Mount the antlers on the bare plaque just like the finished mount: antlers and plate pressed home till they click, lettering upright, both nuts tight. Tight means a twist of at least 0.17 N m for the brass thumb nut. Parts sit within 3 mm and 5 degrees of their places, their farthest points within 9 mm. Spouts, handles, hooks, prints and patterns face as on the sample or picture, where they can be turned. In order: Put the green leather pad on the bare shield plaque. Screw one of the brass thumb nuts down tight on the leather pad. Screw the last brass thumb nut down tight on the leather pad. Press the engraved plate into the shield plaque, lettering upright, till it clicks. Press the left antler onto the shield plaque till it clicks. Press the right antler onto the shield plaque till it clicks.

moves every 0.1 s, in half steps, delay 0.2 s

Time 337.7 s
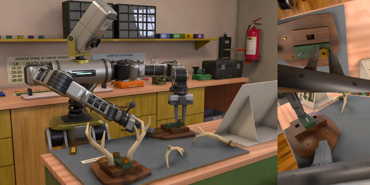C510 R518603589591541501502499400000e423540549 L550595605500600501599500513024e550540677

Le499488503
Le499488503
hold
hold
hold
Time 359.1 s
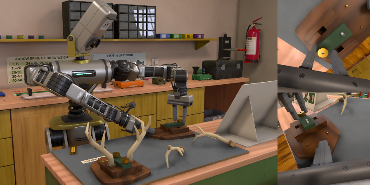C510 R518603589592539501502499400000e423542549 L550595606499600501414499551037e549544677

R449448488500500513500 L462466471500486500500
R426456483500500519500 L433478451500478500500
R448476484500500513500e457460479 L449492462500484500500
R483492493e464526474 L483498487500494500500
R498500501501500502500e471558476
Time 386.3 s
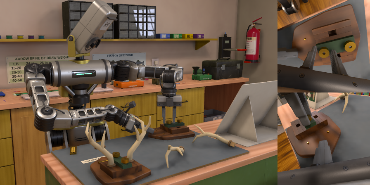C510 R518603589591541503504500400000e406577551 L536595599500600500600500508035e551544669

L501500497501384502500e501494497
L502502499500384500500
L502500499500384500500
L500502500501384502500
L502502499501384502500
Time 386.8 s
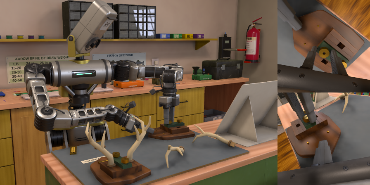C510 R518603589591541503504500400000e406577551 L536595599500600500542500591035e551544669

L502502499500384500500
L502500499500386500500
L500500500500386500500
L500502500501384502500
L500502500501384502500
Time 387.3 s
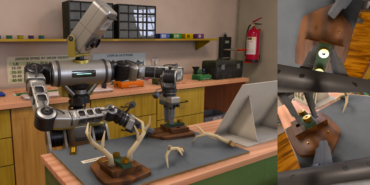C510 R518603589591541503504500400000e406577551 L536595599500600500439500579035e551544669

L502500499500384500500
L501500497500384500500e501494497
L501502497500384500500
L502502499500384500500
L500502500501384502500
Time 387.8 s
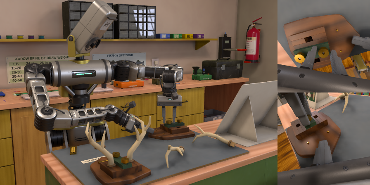C510 R518603589591541503504500400000e406577551 L536595598500600500402500481035e551544669

L502500499501384502500
L502500499500384500500
L502502499500384500500
L502502499501384502500
L502502499501384502500
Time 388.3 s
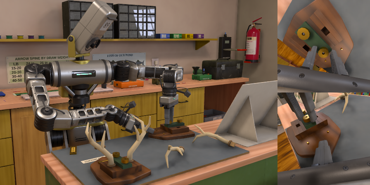C510 R518603589591541503504500400000e406577551 L536595598500600500472500404035e551545669

L500502500500384500500
L500500500500384500500e500496500
L500500500501392502500
L502502499501434502500
L502502499500478500500
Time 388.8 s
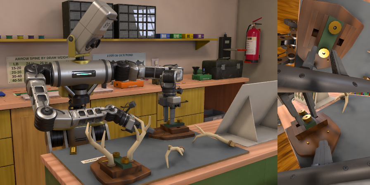C510 R518603589591541503504500400000e406577551 L536595599500600500572500431035e551544669

L501500497500496500500
hold
hold
L500502500500500500465
hold
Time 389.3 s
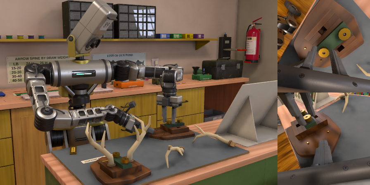C510 R518603589591541503504500400000e406577551 L536595598500600500585500447035e551544669

hold
hold
L502502499500508500500
L502502499500548500500
L502502499500588500500
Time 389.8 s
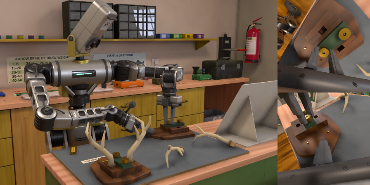C510 R518603589591541503504500400000e406577551 L536595598500600500583500445024e551544669

L502502499500606500500
L502502499499608498500
L502502499499608498500
L502502499499604498500
L502502499499580498500e501492504
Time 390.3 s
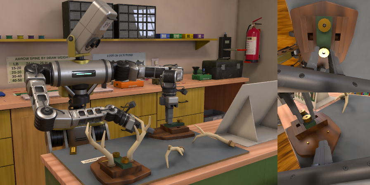C510 R518603589591541503504500400000e406577551 L536595599499600500505500400024e551545669

L501502497497552499500
L501502497497538499500
L501502497497536499500
L501502497497536499500
L501502497497542499500
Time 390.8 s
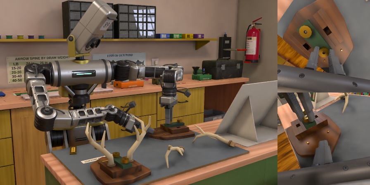C510 R518603589591541503504500400000e406577551 L536595599499600501450500413024e551544669

L501502497497568499500
L501502497497594499500
L501502497497606499500
L501502497497604499500
L501502496497580499500
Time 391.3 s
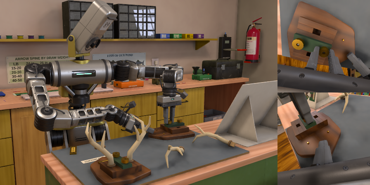C510 R518603589591541503504500400000e406577551 L536595599499600501404500473024e551544669

L501502496498552501500
L501502496496538501500
L501502496496536501500
L499502496498536501500
L499502496498542501500
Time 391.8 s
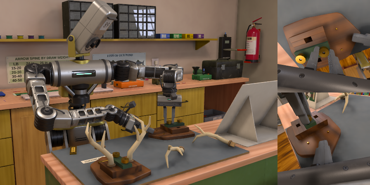C510 R518603589591541503504500400000e406577551 L536595599500600501402499520024e551544669

L499502496496566501500
L499502496496588501500
L499502496498576501500
L499502496498552501500
L499502496496540501500
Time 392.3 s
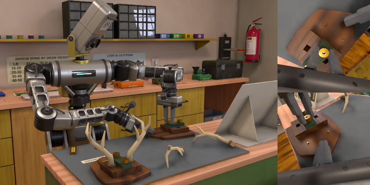C510 R518603589591541503504500400000e406577551 L537595599500600501432499573024e551545669

L499502496496536501500
L499502496498536501500
L497502497498542501500
L497502497498568501500e501490504
L497502497498594501500
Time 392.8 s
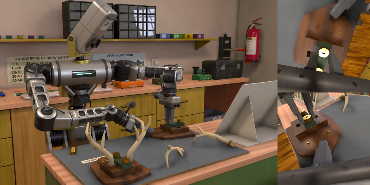C510 R518603589591541503504500400000e406577551 L537595599500600501459499591024e551545669

L497502499498606501500
L497502499498610501500
L497502499498610501500
L497502499498604501500
L497502499499580503500
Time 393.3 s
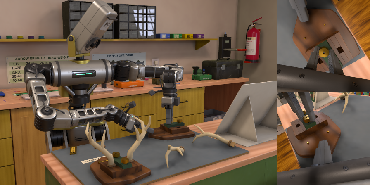C510 R518603589591541503504500400000e406577551 L537595598500600500560500580024e551544669

L498502501499552503500
L498502501499540503500
L498502501499536503500
L498502501499536503500
L498502501499540503500
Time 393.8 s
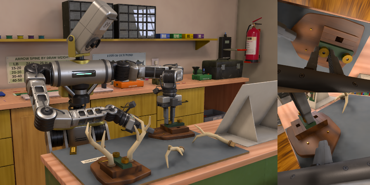C510 R518603589591541503504500400000e406577551 L537595598500600500590500543024e551544669

L498502501498566501500
L498502501498586501500
L500502500501560502500
L500502500501522502500
hold
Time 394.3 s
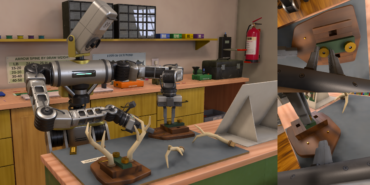C510 R518603589591541503504500400000e406577551 L536595598500600500600500492024e551544669

hold
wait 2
L501502502501488502511
L500502500501472502500
L500502500499436503500
L502502499498402501500
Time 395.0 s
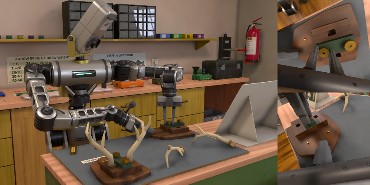C510 R518603589591541503504500400000e406577551 L536596598500600500600500501035e551544669

L502502499500386500500
L502500499501384502500e501496502
L502500499501384502500
L502500499501384502500
L500502500501384502500
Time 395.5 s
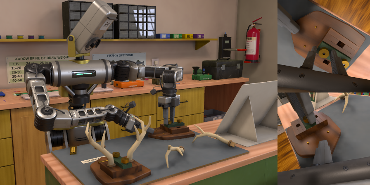C510 R518603589591541503504500400000e406577551 L536596599500600500552500586035e551544669

L500502500501384502500
L501502497500384500500
L501502497500382500500
L500500500501382502500e501496502
L500500500501384502500
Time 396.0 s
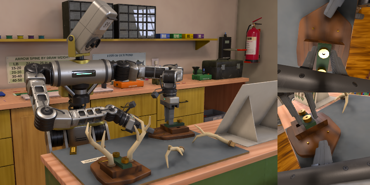C510 R518603589591541503504500400000e406577551 L536596598500600500437500578035e551545669

L502502499500384500500
L502502499500384500500
L502500499501384502500
L502500499501384502500
L502502499501384502500
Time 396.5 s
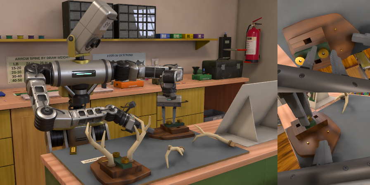C510 R518603589591541503504500400000e406577551 L536596598499600500402499480035e551545669

L500502500500384500500e501496502
L500502500500384500500
L502500499501384502500
L502502499501384502500
L502502499501384502500
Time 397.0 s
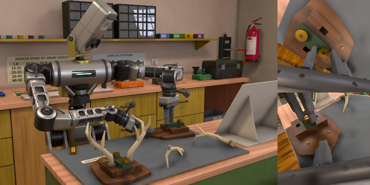C510 R518603589591541503504500400000e406577551 L536596599499600499474499404035e551544669

L499500498501384502500
L502500499501392502500
L502502499502432499500
L502502499502476499500
hold
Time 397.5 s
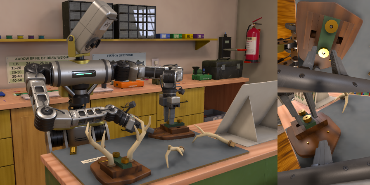C510 R518603589591541503504500400000e406577551 L536596598500600500555500417035e551545669

hold
L500500500500500500465
hold
L502502499
hold
L502502499500522500500
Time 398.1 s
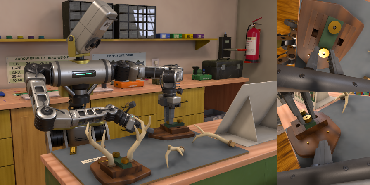C510 R518603589591541503504500400000e406577551 L536596599500600500556500417024e551545669

L502502499500558500500
L502502499500582500500e501492504
L502502499500590500500
L502502499500590500500
L502502499500590500500
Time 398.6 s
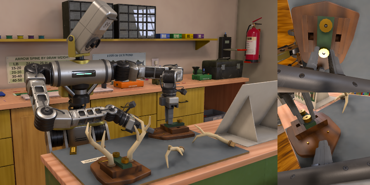C510 R518603589591541503504500400000e406577551 L536596599500600500504500400024e551544669

L501502497498592501500
L501502497498592501500
L501502497497590499500
L501502497497590499500
L501502497497588499500
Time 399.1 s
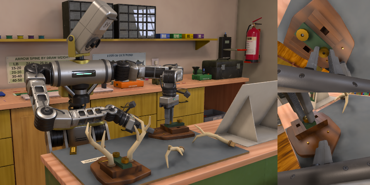C510 R518603589591541503504500400000e406577551 L536596599499600500427500432024e551544669

L501502497497580499500
L501502497498576501500
L501502497498574501500
L501502497497574499500
L501502497498574501500
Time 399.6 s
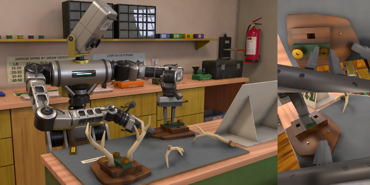C510 R518603589591541503504500400000e406577551 L536596599499600501400499501024e551545669

L499502498498574501500
L499502496498574501500
L499502496498562501500
L499502498498542501500e501492502
L499502498498530501500
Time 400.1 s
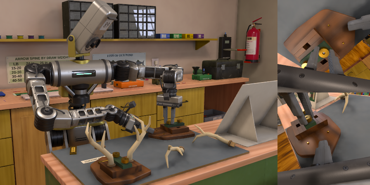C510 R518603589591541503504500400000e406577551 L537596599500600501422499562024e551545669

L499502498498526501500
L499502498498526501500
L499502498498526501500
R502500499500500500500 L502500499500490500500
hold
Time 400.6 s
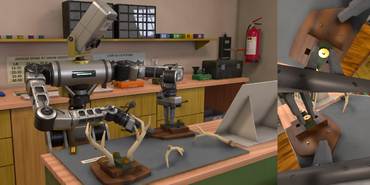C510 R518603589591541503504500400000e406577551 L537596599500600501438499578024e551544669

hold
hold
L500502500
R498506501 L500502500500502500500
R498516501 L500502500500508500500
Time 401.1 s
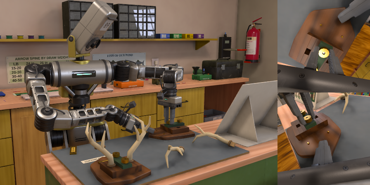C510 R518603589591541503504500400000e406577551 L537596599500600501433499574024e551544669

R499520498 L500500500500516500500
L500500500500526500500
L500500500500530500500
R497522497 L500500500500526500500
L500500500500516500500
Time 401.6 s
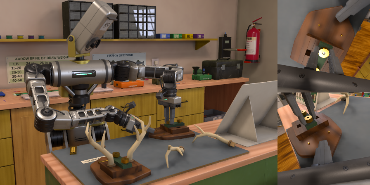C510 R518603590592539504504500400000e406578551 L537596599500600501444499583024e551544669

L500500500500508500500
hold
hold
L500500500500504500500
L500500500500510500500
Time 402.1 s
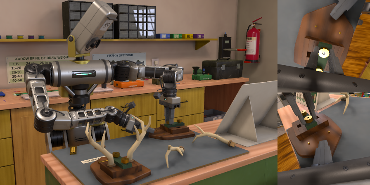C510 R518603590592539504504500400000e405579551 L537596599500600501452499588024e551544669

L500500500500516500500
L500500500500520500500
L500500500500520500500
L500500500500518500500
hold
